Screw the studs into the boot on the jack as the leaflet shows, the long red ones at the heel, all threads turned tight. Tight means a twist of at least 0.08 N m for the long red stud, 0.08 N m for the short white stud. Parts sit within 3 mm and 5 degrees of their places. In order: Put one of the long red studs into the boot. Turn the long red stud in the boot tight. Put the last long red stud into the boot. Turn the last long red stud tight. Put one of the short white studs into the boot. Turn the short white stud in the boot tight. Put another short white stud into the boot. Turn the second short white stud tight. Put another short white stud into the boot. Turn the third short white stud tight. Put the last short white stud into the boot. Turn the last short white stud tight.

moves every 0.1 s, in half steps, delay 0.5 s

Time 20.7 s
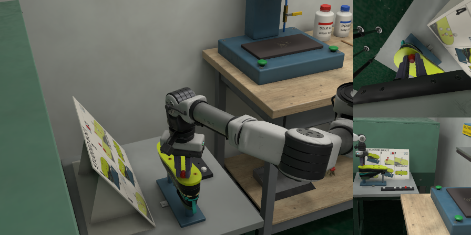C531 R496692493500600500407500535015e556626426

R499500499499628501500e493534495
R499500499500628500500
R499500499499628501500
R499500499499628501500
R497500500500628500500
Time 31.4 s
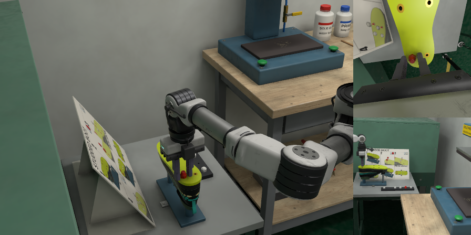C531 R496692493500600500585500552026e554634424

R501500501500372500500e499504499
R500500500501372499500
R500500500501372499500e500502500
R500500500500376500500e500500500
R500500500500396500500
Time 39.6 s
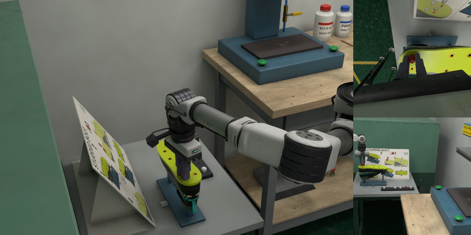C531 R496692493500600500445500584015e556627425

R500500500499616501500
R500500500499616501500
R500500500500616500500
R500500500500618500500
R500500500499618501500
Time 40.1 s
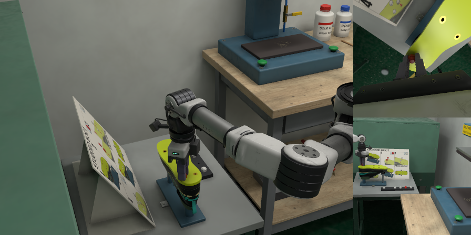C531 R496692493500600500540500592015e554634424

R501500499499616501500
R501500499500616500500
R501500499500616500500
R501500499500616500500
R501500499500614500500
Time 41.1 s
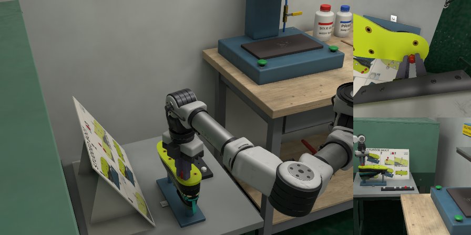C531 R496693493500600500564500423015e552645423

R501500499500550500500e503494497
R501500499500540500500e506476497
R501500499500532500500
R501500499499524501500
R501500499499518501500
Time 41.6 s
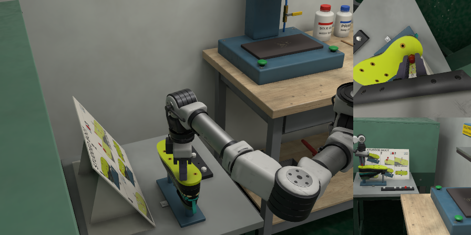C531 R496693494500600500497500400015e552648423

R501500499500512500500
hold
hold
R501500499500500500511
hold
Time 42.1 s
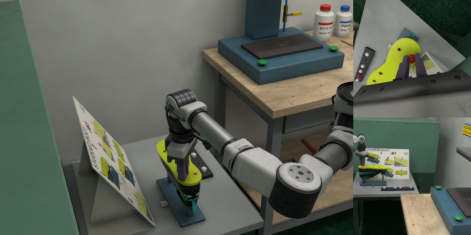C531 R496693493500600501463500407015e552646423

hold
hold
hold
hold
R500498500499498499500
R500482500500488500500
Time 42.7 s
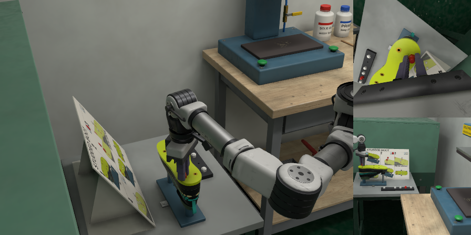C531 R496693493500600501460500409016e552646423

R498466504500474500500
R499454523500460500500
R500452548500448500500
R502466577500438500500
R502480598500430500500
R502492609501426499500
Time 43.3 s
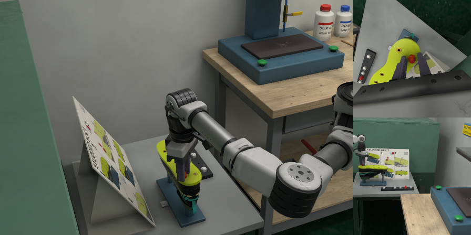C531 R496691493500600500462500407026e552645423

R502496612501424499500
R503496611500424500500
R503496611500426500500
R503496611501426501500
R500498610503424500500
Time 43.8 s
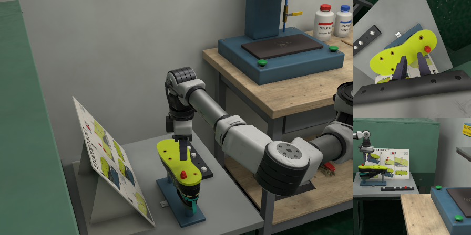C531 R496682507500600500508500400026e545636432

R502500609503424500500
R502506609501424499500
R503520608500426500500
R502534603501426501500
R501552594501424501500
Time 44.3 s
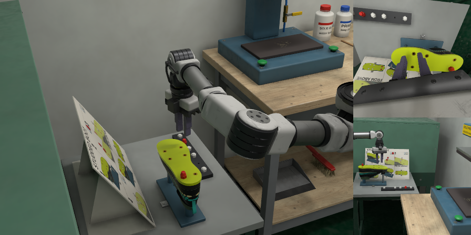C531 R496681532500600499563499422026e533628452

R500566586503424500500
R500576581501424499500
R501580575500426500500
R502584571500426500500
R501586567501426501500
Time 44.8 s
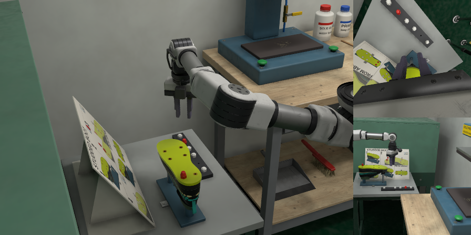C531 R497685562500600499599500483026e525625477

R500582551501436501500
R498572534500452500500
R499558517500470500500
R500542506501484501500
R500522500
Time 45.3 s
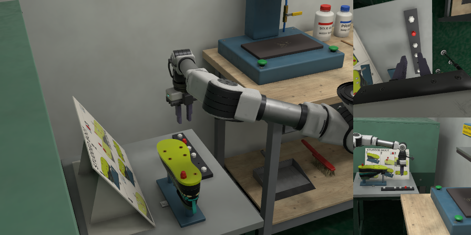C531 R497703583500600499588500548026e522632497

R499508499
R500502500
hold
hold
R499516499
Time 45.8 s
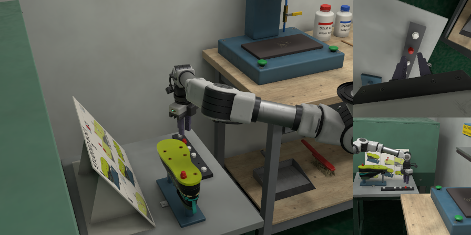C531 R497720591500600499564500577026e521640506

R497532497
R497540497
R496532498500498500500
R497524500
R499518499
R500514500
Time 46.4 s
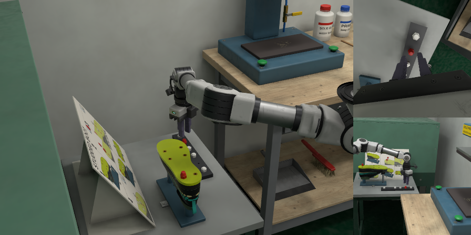C531 R497722591499600500564500577026e521641506

R500510500
hold
hold
R500500500500500500474
hold
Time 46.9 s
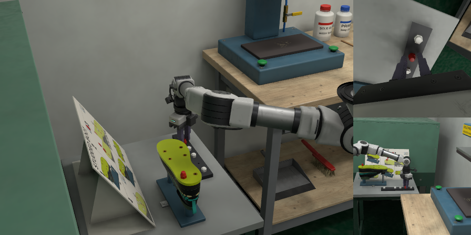C531 R497729590500600500563500577026e521645507

hold
hold
hold
hold
hold
hold
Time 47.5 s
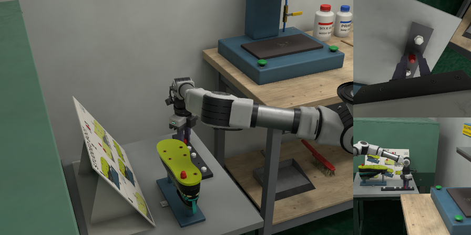C531 R497731590500600500563501577019e521646507

R500480500500490500500
R500458497500478500500
R501436486500466500500
R503424470499456499500
R505410455500448497500
R504404442501440499500
R505402434500436500500
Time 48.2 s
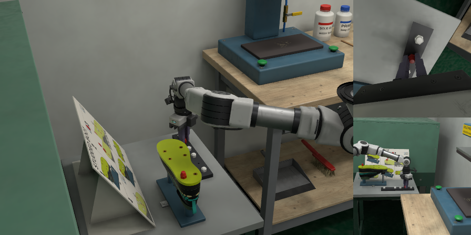C531 R497728590500600500560500580015e521645507

R506402432499436499500e516448431
R508404431499436499500e509482424
R507408424499436499500e507502418
R506420414499436499500e510506413
R506438403499436499500e519498407
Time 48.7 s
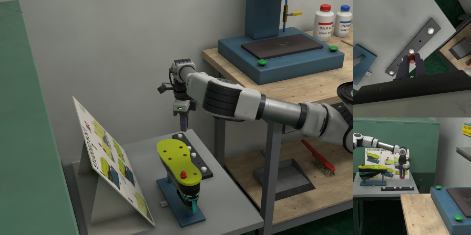C531 R497707580500600501520500598015e522632497

R508462390499436499500e529490401
R507482383499436499500e538488396
R509498379500436497500e538512393
R507502380500436497500e543518396
R509506379499436499500e555508399
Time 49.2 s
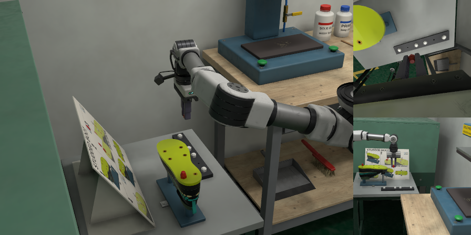C531 R499685561500600500464500593015e525625477

R509504381499436499500
R509504381500436500500
R509504384500438500500
R508506396499446499500
R509508414499458499500
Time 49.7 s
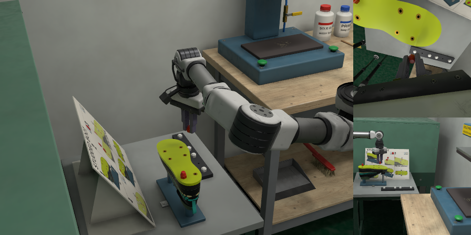C531 R501681532500600500420500560015e535626450

R504514439499474499500
R502516460500488500500
R501512480500496500500
hold
hold
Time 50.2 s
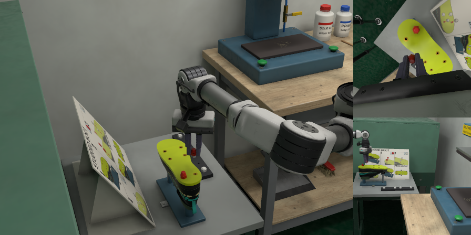C531 R504682504500600500401500512015e553623429

hold
R499512501500498500500
R499524501500496500500
R499528501500496500500
R500524500
R500518500
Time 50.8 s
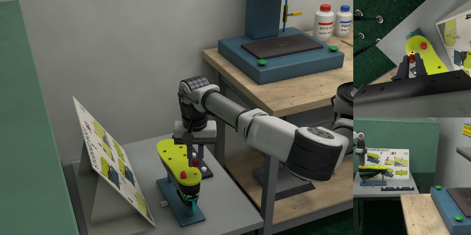C531 R505685496500600500400500503015e559624424

R500514500e497512497
R500510500e497512497
R500508500
hold
R500504500500498500500
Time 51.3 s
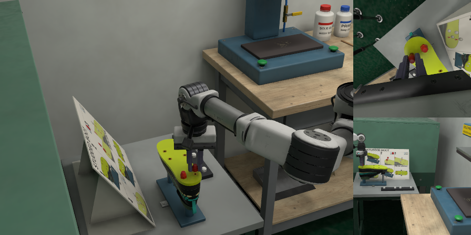C531 R504690497500600500400500501015e558626424

hold
hold
R500504500500550500500
R500504500500600500500
R500504500500626500500
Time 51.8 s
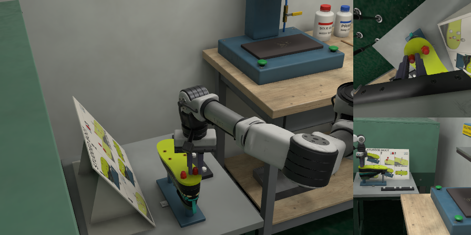C531 R504692496500600500400500501015e558627423

R500504500500628500500
R500504500499630501500
R500504500499630501500
R500504500500630500500e493538495
R500504500500630500500
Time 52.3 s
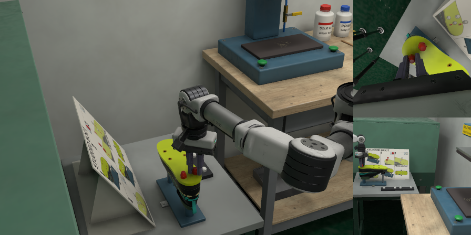C531 R504692497500600500405500532015e557630423

R500504500500630500500
R500504500500630500500
R499504499499630501500
R500504497499630501500
R500502497499628501500
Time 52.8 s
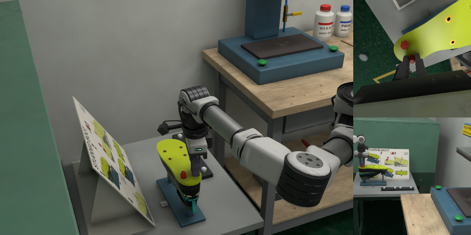C531 R504692497500600500498500600015e555638422

R499502499499628501500
R500502500499630501500e501490501
R499502499499630501500
R499502499499630501500
R499502499499628501500
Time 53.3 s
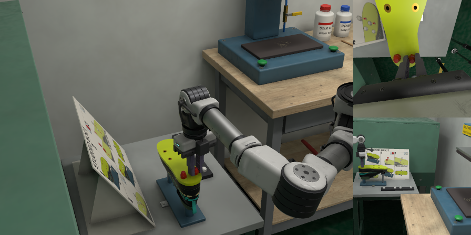C531 R504692497500600500589500545015e554644422

R499502499499628501500e501496499
R499502499499628501500e503482500
R499502499499628501500
R499502499499624501500
R499502499499604501500
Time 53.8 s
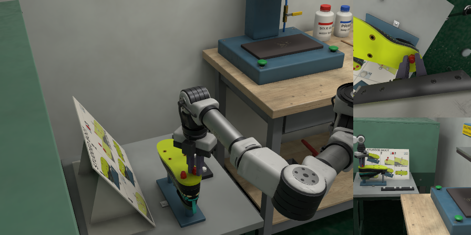C531 R504692497500600501579500439015e554646421

R499502499499578501510
R499502499499550501509
R499502499499530501500
R500502500499514501500
hold
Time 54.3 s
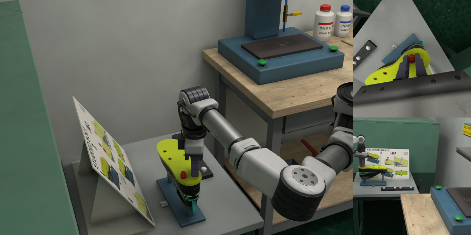C531 R504692497501600501481501402015e554646422

hold
hold
hold
hold
R500498500503450500500
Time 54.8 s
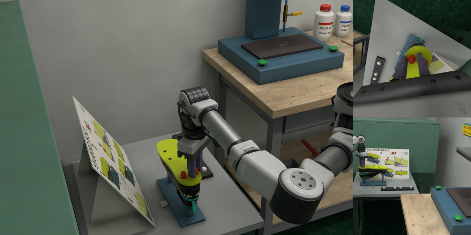C531 R504692497500600500450500413024e553648422

R500498500503400500500
R499500499500374500500
R500502500500374500500
R500500500500372500500
R500498500501372499500
R500498500501372499500
R500500500501372499500
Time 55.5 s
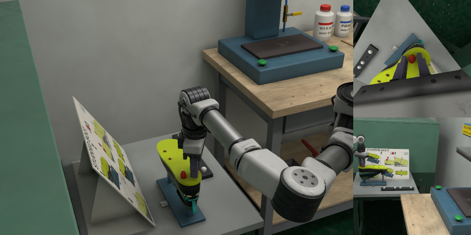C531 R504692497500600501491501400024e554647421

R500500500500372500500
R500500500500372500500
R500500500501372501500
R501500501501372501500
R500500500500372500500
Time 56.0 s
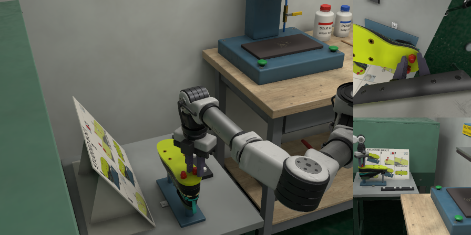C531 R504692497500600500586500449024e555640422

R500500500501372499500e505472506
R499500501501372499500
R500500500500372500500e504480504
R500498500500372500500e501496501
R500500500501372501500
